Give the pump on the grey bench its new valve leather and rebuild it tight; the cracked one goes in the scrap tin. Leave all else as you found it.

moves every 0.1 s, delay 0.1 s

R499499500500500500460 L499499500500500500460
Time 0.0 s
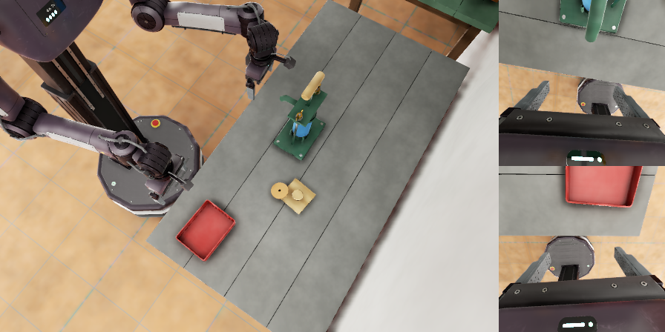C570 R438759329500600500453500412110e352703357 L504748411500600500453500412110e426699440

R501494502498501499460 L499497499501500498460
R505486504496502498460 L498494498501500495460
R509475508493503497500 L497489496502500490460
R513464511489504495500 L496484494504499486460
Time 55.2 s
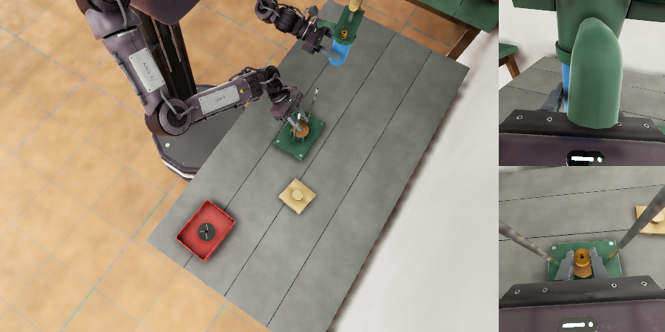C570 R541775387558571461445500417026e444700356 L575754446589524462461500408057e509705540

R498506500
R498508501
R498508500
R498510500
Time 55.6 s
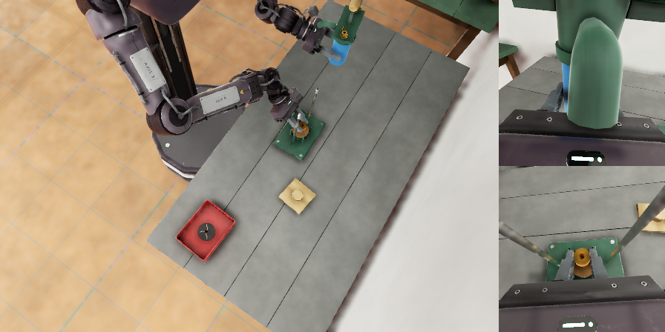C570 R541778387558571461445500417026e445700357 L575754446589524462461500408057e509705540

R498511500500501499512
R498507500
R498501500500500500500e503498501
R498499500
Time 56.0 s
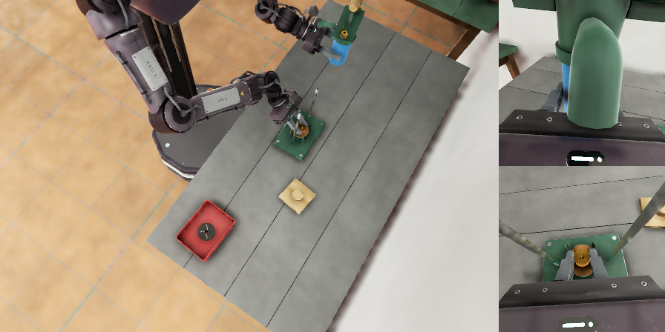C570 R541782387558571460444500417026e446701358 L575754446589524462461500408057e509705540

hold
hold
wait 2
R498490500
R497481501
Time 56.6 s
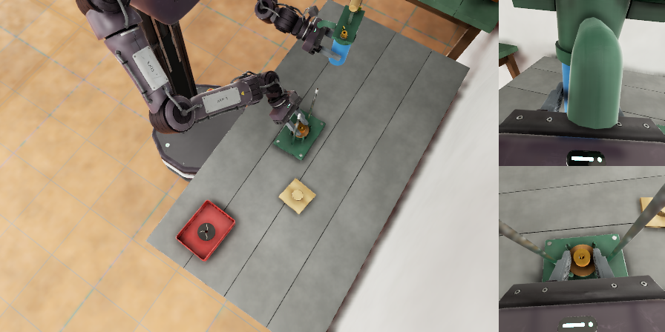C570 R541782387558571461444500417038e446701358 L575754446589524462461500408057e509705540

R490479505
R480482511500500499522 L497495499
R468485515500498499500 L492496496500501499500
R460485515499496499500 L486496492500502499500
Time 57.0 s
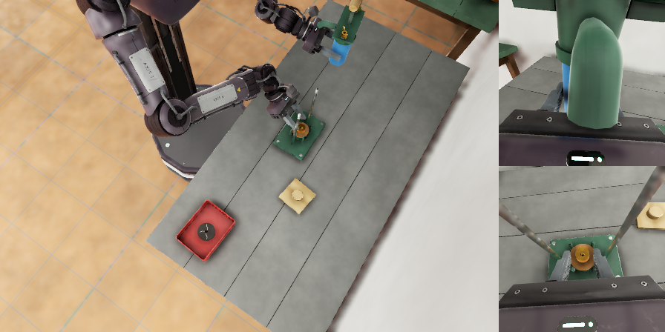C570 R537775389559571461444500417038e443699355 L575754446589525462461500408057e509705540

R461478502498491497500e496467472 L478497487500503499500
R466471487498486495500 L473497482500503499500
R472466478498484495500 L466499476500504500500e492513486
R476464476498484495500e470455471 L462499471500505500500e491514483
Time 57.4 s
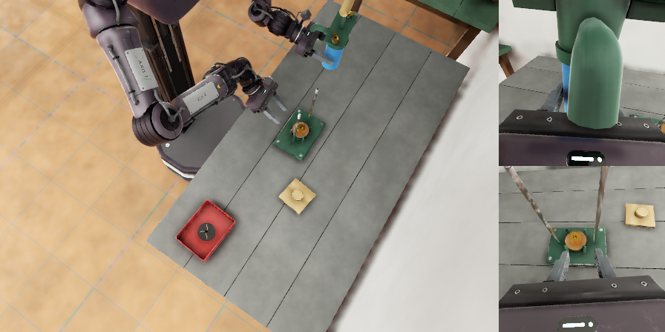C570 R521765390566568468456500410050e441684343 L567754441588524459457501410057e506708538

R485460475498484494500e448470477 L460499467500505499500e488517479
R492457475499484493500e433478483 L461499465499504499500
R497455474499483492500e430478491 L463499463499504500500
R498456475499483493500e439475498 L466499461
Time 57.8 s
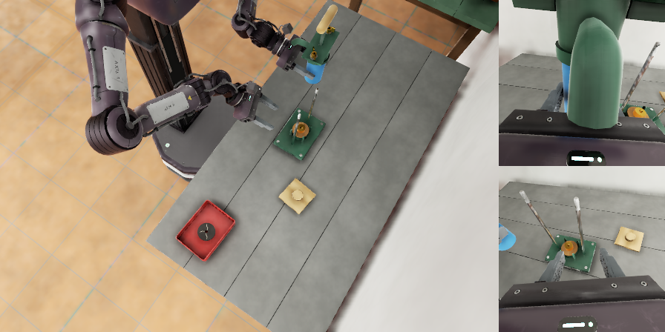C570 R515748379578561484479501402060e420669332 L551755427585524453451501413057e501715529

R498458476499484494500e450472502 L469499460499503500500
R499461478499486494500 L471499460499503500500
R499469484499489495500 L476499463499502500500
R498479490500492497500 L481499467499502500500
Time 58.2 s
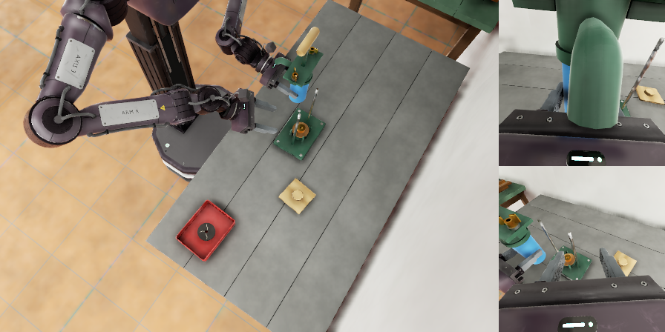C570 R514728367585552505505500400060e393656333 L536757406583524449448501415057e491724510

R499488496500496498500 L488498472499502500500
L495498477499502500500
L505498481
L512498484e508499483
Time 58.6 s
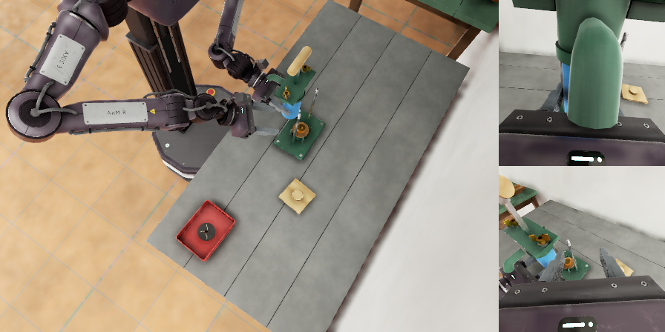C570 R514724365586550510511500401060e390655334 L532758394581525447446501416057e488725502

L516497486
L517497488
L514499492
L509501496
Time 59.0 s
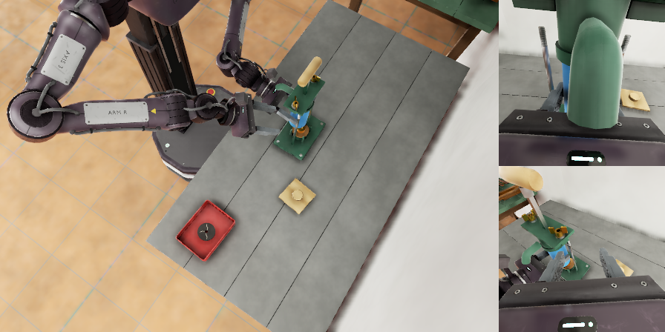C570 R514724365586550509511500401060e391655334 L540759387581525447445500416057e492724496

hold
L499496501
hold
hold
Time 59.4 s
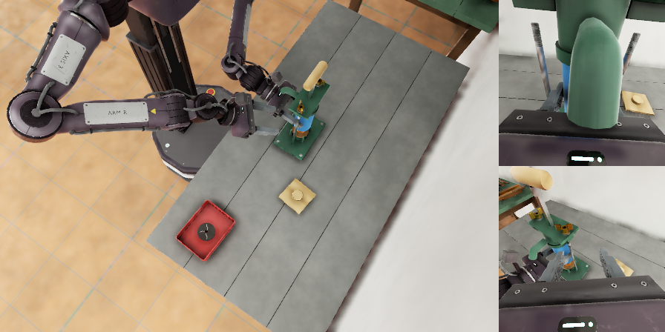C570 R514724365586550509511500401060e390655334 L542760386581525447445500416057e492724494

hold
hold
R500499503 L500496502
R501499504 L500496503
hold
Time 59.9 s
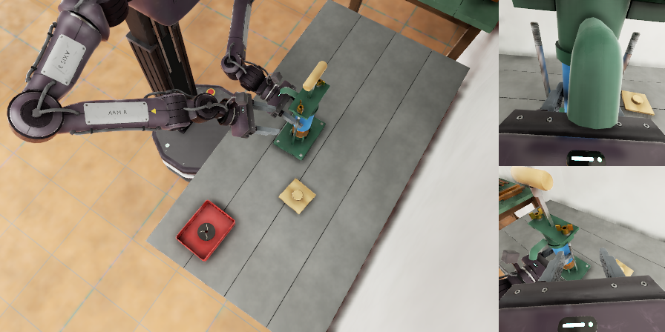C570 R514724365586550509511500401060e391655334 L542760386581525447445500416057e492724494

hold
L499496502
hold
L499496502500500499500
L499498503
hold
L499499502
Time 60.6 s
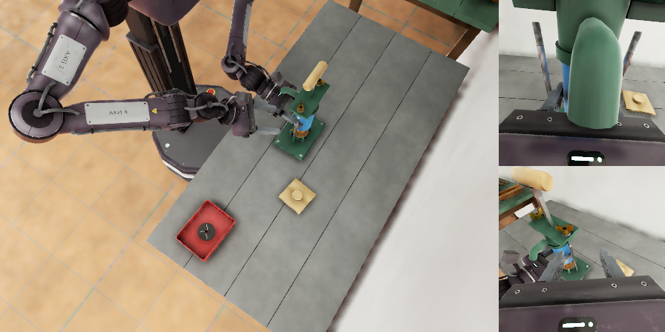C570 R515724366586550509511500401060e391656334 L543760386581525447445501416057e492724495

hold
L499498502
hold
L499497502500500500500
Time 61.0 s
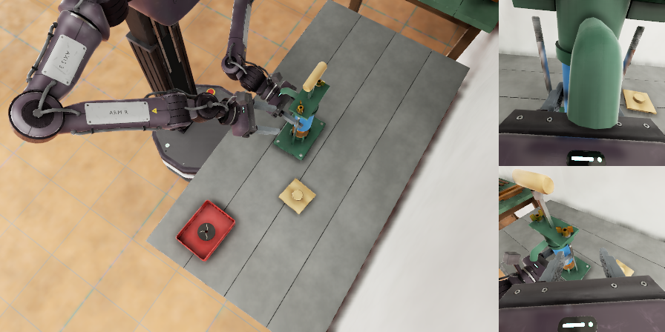C570 R515724366586550509511500401060e391656334 L543761386581525447445501416057e492724495

hold
hold
hold
L499496502
L499498502
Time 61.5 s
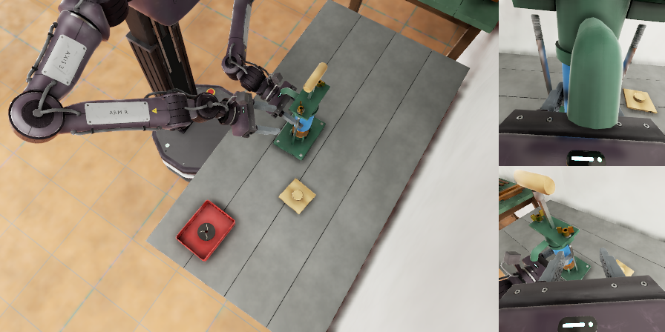C570 R515724366586550509511500401060e391656334 L543762386581525447445501416057e492724495

L499499502
L499500502
L499499502
L499498502
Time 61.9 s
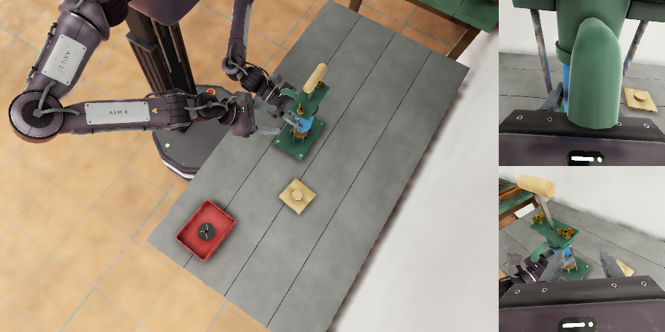C570 R515724366586550509511500401060e391656334 L543763386581525447445501416057e492724494

hold
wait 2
L499499501
L499503501
L499503502
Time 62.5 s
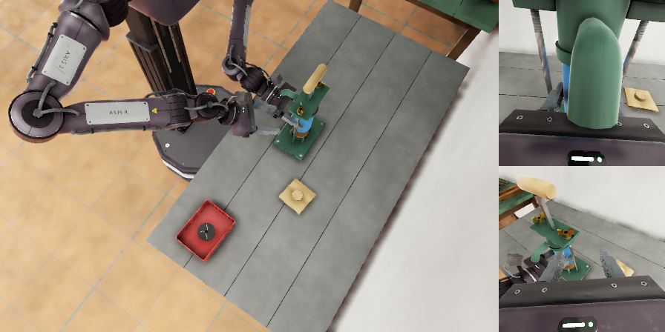C570 R515724366586550509511500401060e391656334 L543764386581525447445501416057e492724494

L499502502
L499502502
L499502502
L498500502
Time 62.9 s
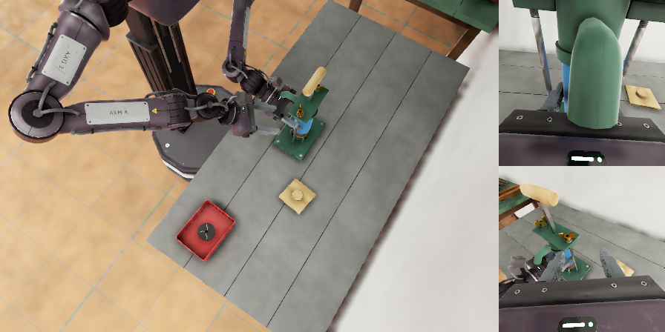C570 R515724366586550509511500401060e391656334 L543767386581525447445501416057e491724493

hold
L499497502
L499497501
L500498501
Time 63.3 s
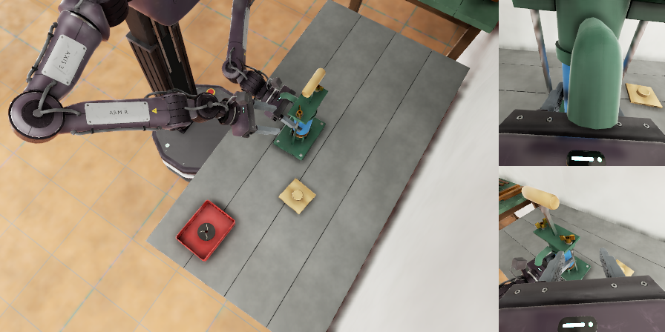C570 R515724366586550509511500401060e391656334 L543768386581525447445501416057e490724493

hold
L500497502
L499497502
L499498502
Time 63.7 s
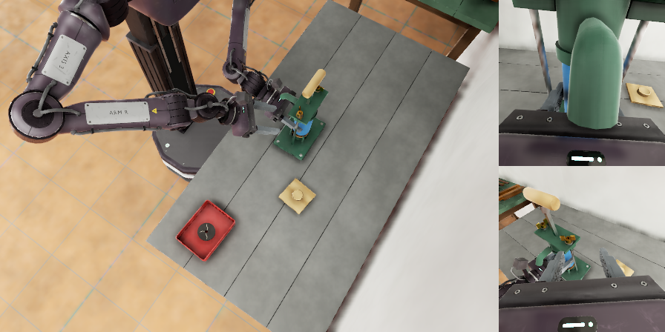C570 R515724366586550509511500401060e391656334 L543769386581525447445501416057e490724492

hold
L499497502
hold
hold
hold
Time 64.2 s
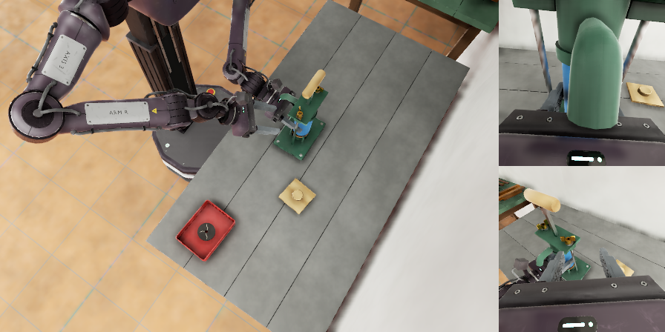C570 R515724366586550509511500401060e391656334 L543770386581525447445501416057e490724492

L499497502
L498498502499501499500
L498498502
L499498502
L499498502
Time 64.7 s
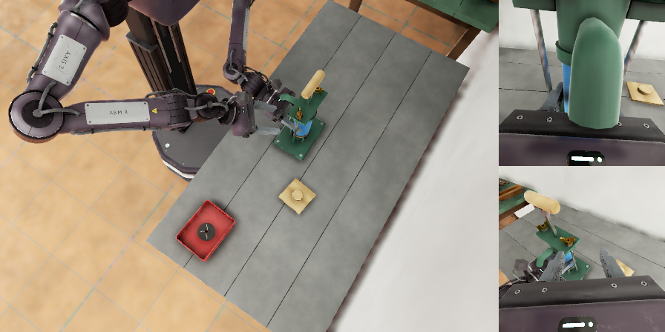C570 R515724366586550509511500401060e391656334 L543771386581525446444501417057e490725492

L499498501
L499499501
L499503502500500500510
L499501502500500500508
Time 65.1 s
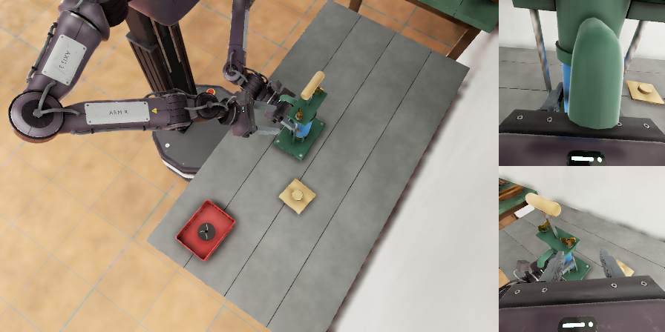C570 R515724366586550509511500401060e391656334 L543772386581525446444501417057e490724492

L499499502
hold
hold
hold
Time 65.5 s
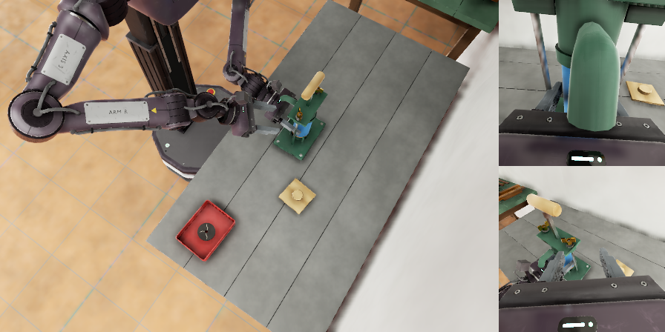C570 R514724366586550509511500401060e391655333 L543772386581524446445501417065e490724491

hold
hold
hold
hold
hold
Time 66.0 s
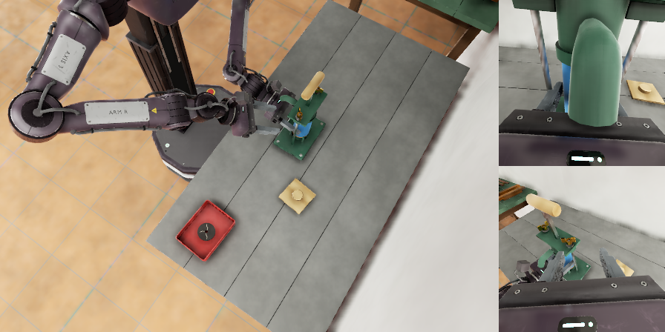C570 R515724366586550509511500401060e391656333 L543772386581525446444501417065e490724491

hold
L492499507
L483499514e497501510
L476498524499501500500e497501521
L476497533499502501500e499501532
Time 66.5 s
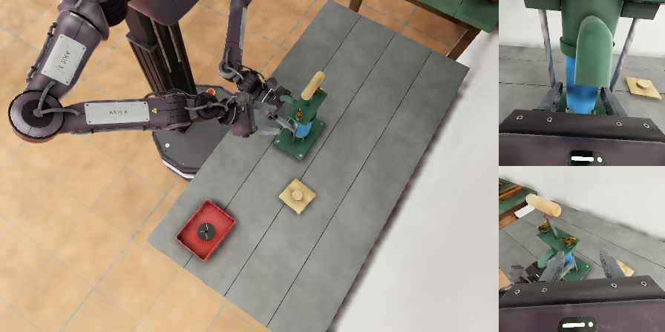C570 R515724366586550509511500401060e391656333 L538772390580525446444501417065e489725494

L494494540501503502500
L514488542502505503500
L521477536504507504500
L517465527505509505500
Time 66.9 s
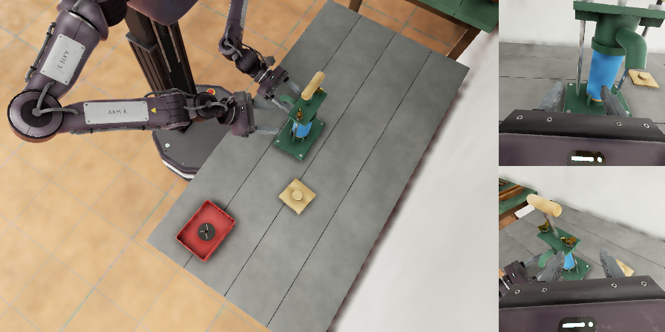C570 R514724366586550509511500401060e391656333 L537768407576529442439500421065e493723513

R502501503500502501500 L509455515506510506500e535472539
R504503505500505501500 L503449505506510507500e533472528
R508505507500508502500 L501447500507510507500e530472522
R510508508500510503500 L501449498507510507495e529471518
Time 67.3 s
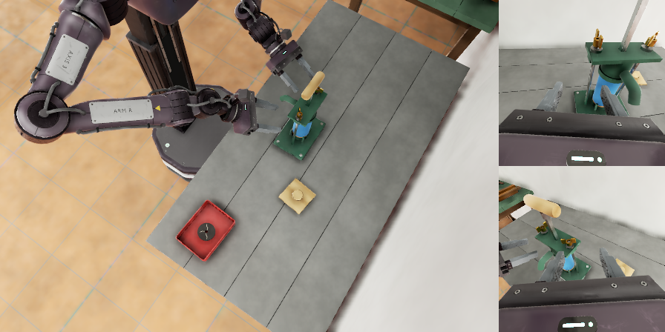C570 R516725367586551505505501400060e394656333 L541748412563542435428501431065e508711531

R511507509500510503500 L506460493505510505500e530472511
R509507508500509503500 L511473488504510504500e527477504
R507506507500508502500 L514480485504510504500
R505504506500507501500 L514487485504508503500
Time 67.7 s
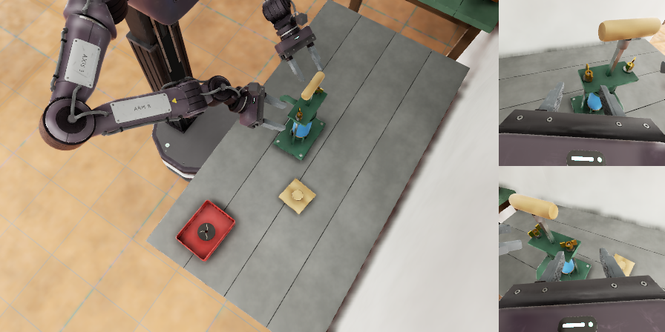C570 R521729370583555493491501400060e405659331 L545733408549552430418501442060e520699537

R504503505500505501500 L512495487503506502500
R501501503500503501500 L506498492
R499499502
L498499501500501500500
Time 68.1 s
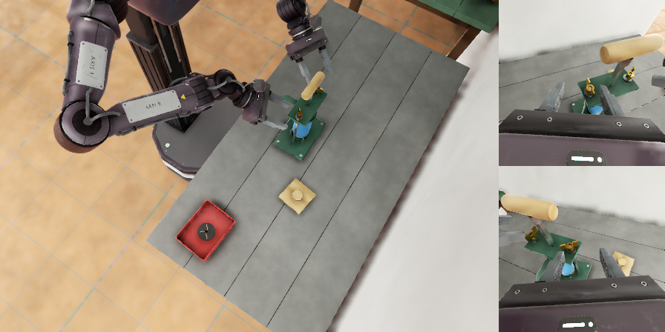C570 R523730372582556487484500401060e412661330 L549731404543556429415500448060e524698533

hold
hold
hold
hold
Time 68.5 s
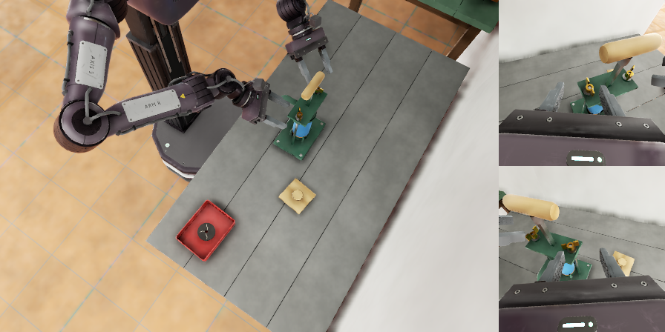C570 R522730372582556487484500401060e412661330 L549730404543556429414500449060e524698533

R500500500 L499500500
R499501499 L499500500
L499500500
hold
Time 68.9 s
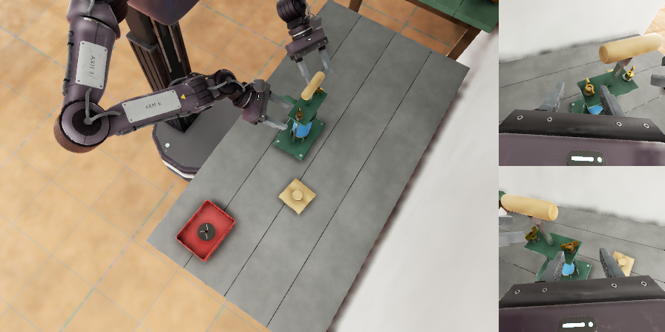C570 R523730371582556487484500401060e412661330 L549731404543556429414500449060e524698533

hold
R500500500 L500500500
R505503499 L502503496
R509506497499500499500 L505507492
R511508497 L507508490
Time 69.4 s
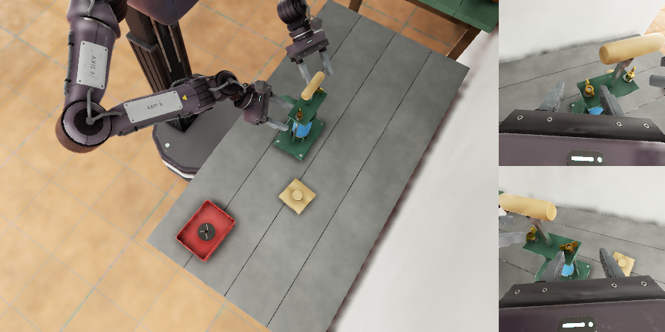C570 R524731371582556487484500401060e413661330 L550732402543556429414500449060e524699532

R512508499500500500500e517503501 L505508491
R512504505e519501501 L500504504
R511500511 L497500517
R514499508 L502498519
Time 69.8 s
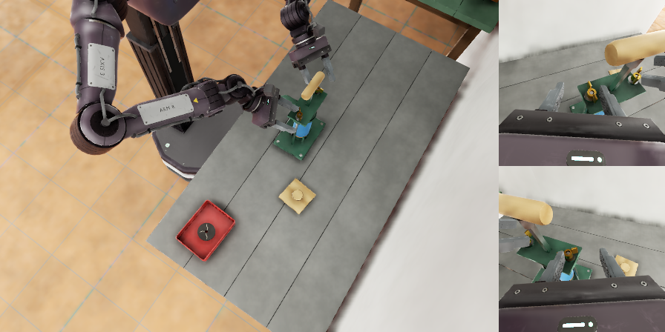C570 R530735371582556487484500401060e419663331 L552735401543556429414500449060e524700530

R519499501 L510498515
R522500493 L516499509
R521500488 L521500504500499500500
R511500485 L519501493
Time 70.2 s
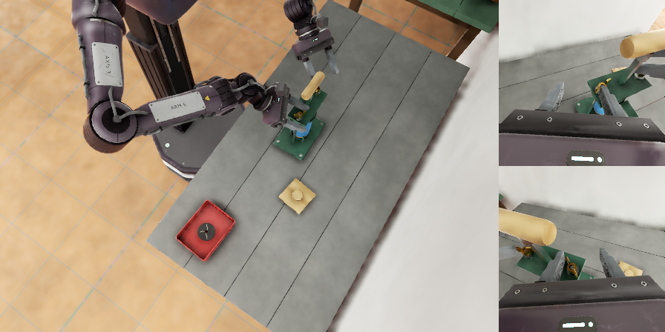C570 R538734370582556487485500401060e425664332 L555734406542556429414500449061e524696535

R500500483e495494498 L515500484
R492500483 L509500479
R486501484 L503499477
R480502491 L494499481
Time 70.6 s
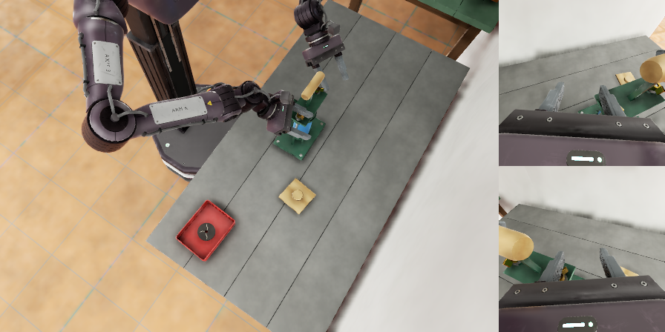C570 R539734364582555487485500401060e424662331 L562735400543556429414500449060e526699529

R476502500 L486499487
R475502508 L482500493
R477502513 L480501498
R485502517 L481502508e499498507
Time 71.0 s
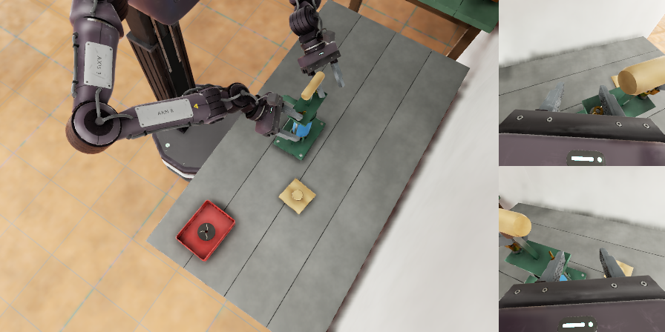C570 R530735365582555487484500401060e417662330 L557734395543556429414500448060e526702524

R497499518e511500500 L484502517
R506499519e518502501 L489502523
R511499518e519504502 L493502525
R517500511 L503500522
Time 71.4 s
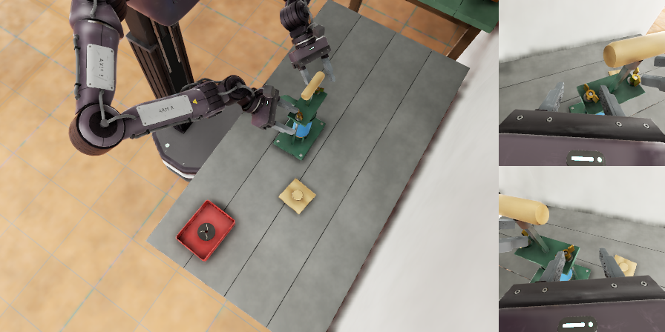C570 R530735370582555486484500401059e419663331 L551735401543556429414500449060e525700530

R521500501 L513499515
R521500492 L517499508
R519500487 L520500503
R510500485 L518501493
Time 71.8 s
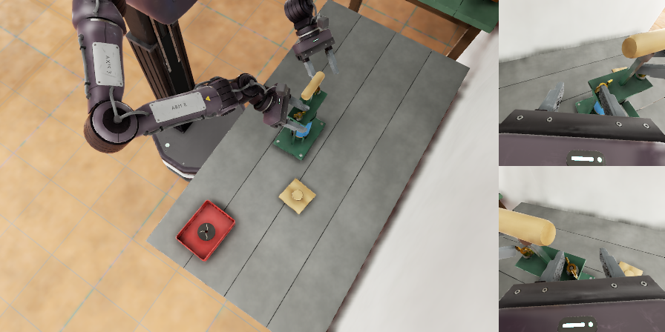C570 R538735370582556487485500401060e425664332 L556734406542556429414500449060e525695535

R499500483 L513500484
R491500483e489494497 L508500479
R486501484 L503500477
R480502492 L494499481
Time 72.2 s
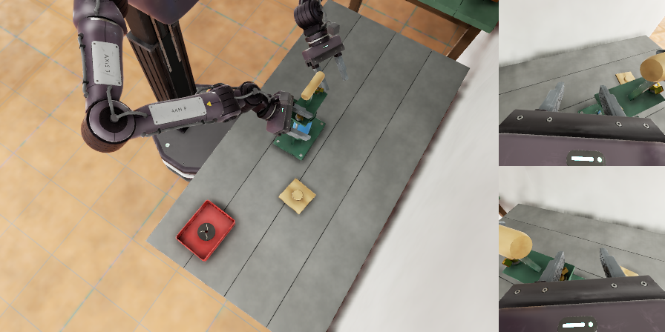C570 R538735364582555488485501401060e422663331 L562735399543556429414500449060e527700527

R475502501 L486499487
R475502509 L481500493
R478502514 L480501499
R486502517 L481502509
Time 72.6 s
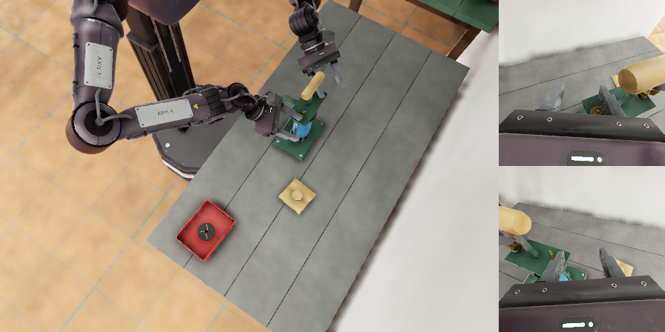C570 R530735365582556487484500401060e416663330 L557735395543556429414500448060e526702524

R498499518 L485502518
R506499519e518502501 L489502523
R512499518 L494502525
R518500510 L504500521e502486516
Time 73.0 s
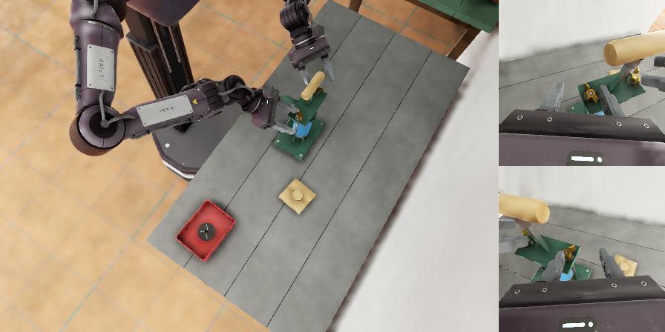C570 R530735371582555486484500401059e418664331 L551735401543556429414500449060e525700530

R521500500 L513499514
R522500492 L517499507
R518501487 L520500503
R509500484 L518501493
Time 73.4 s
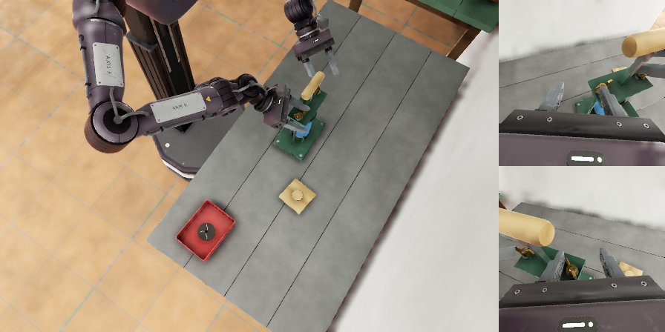C570 R538735370582556487484500401060e426665332 L556735406542556429414500449061e525695535

R499500483 L514500484
R492500484500497500500 L509500479
R487501486499493500500 L504500477500498500500
R482502492499488500500e479491497 L494500482
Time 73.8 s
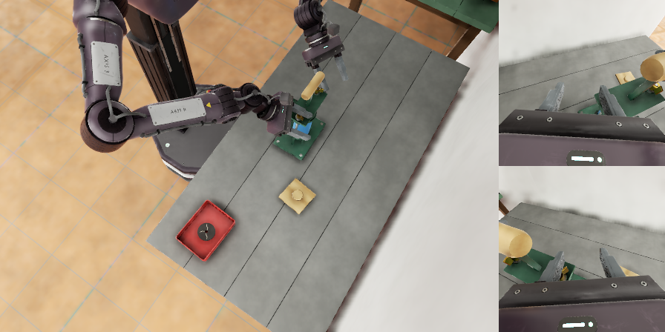C570 R539735365583556491489500401060e423664331 L562735400543556429414500449060e527698529

R479503499499486500500e481491498 L487499488
R484503502499491501500 L488499494500499500500
hold
R498499501500499500500
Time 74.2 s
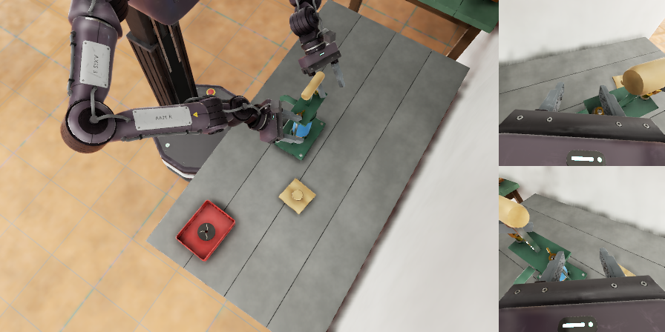C570 R533736364583556502503500400060e415660330 L558735395544556430415500447060e527702524

hold
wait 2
R499499501
R499499502
R499498502
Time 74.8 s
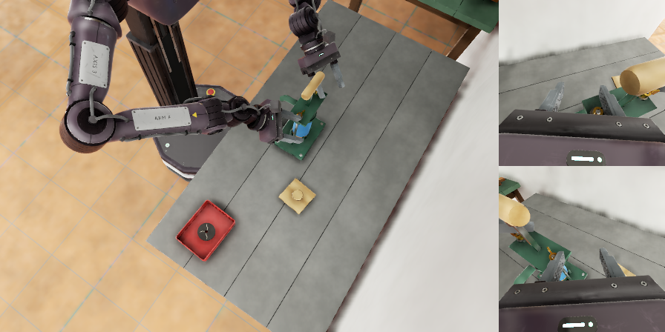C570 R532736364583556503504500400060e415660330 L558735395544556429415499447060e527702524

hold
hold
R495498509500493499500 L492501502
R492498516500486500500 L484502503500499499500
R495498519500484500500 L481502511501498499500
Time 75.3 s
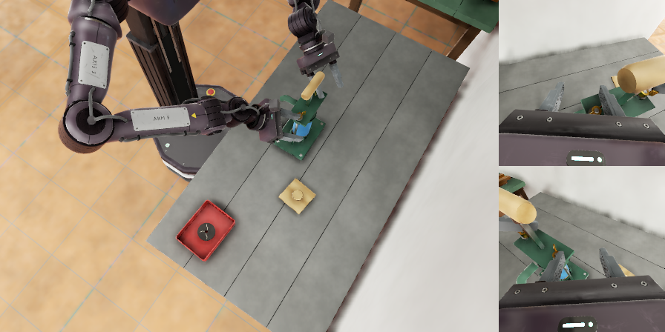C570 R532735366583556509511500401059e414660330 L557735395544556429415499447060e526702524

R501499521500483500500 L484502519
R511500520500483500500 L489502524501499500500
R522500516500483500500 L494502524500499500500e500488518
R527500512500483501500 L505499519
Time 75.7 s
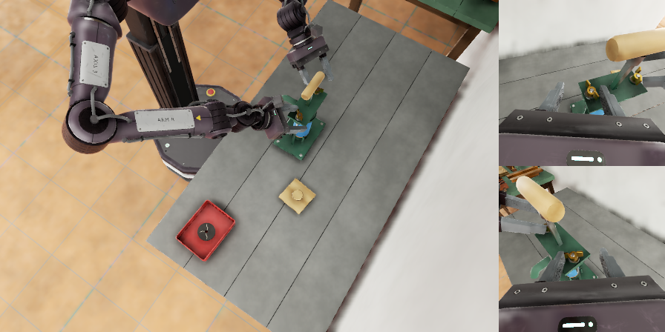C570 R534735373578555529535499406060e417659330 L551736402546556431417500445060e524700530

R528500508500484501500 L514499513500498500500
R522500500500484500500e532497505 L518499507
R514500492500484500500 L520499502500498500500
R506501487499484500500 L517500493500498499500
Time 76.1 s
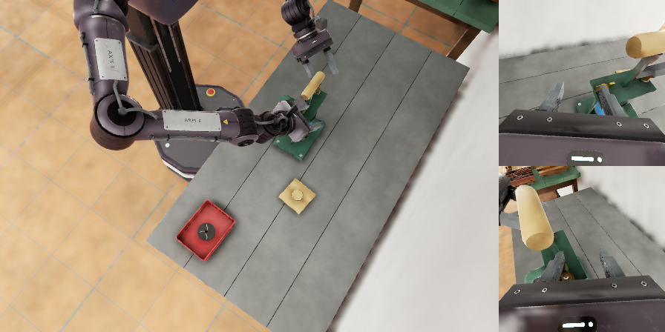C570 R544735375567556548558500419060e430658332 L556735407547556432418499443060e525696534

R499501484499485499500 L513500484501498499500
R490502484500485500500 L509500479501498500500
R484503486500484500500 L503500478500498500500
R480502493499484500500 L493500483500498500500
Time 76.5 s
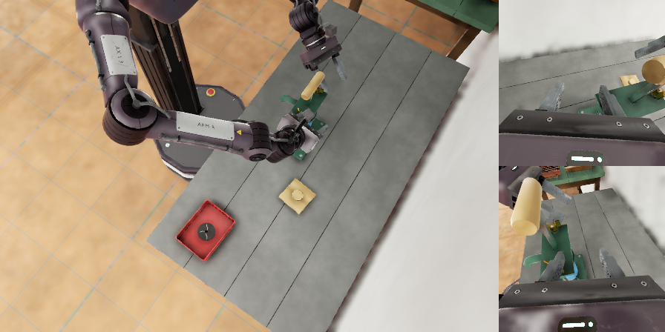C570 R544735370554555564576500435060e437657333 L562736400549556433419500441060e526699528

R478501502499484500500 L485499488500498500500
R482498512499484500500 L480499495
R485500518499483500500 L478500502500499499500
R493500522500483500500 L481502509500498499500
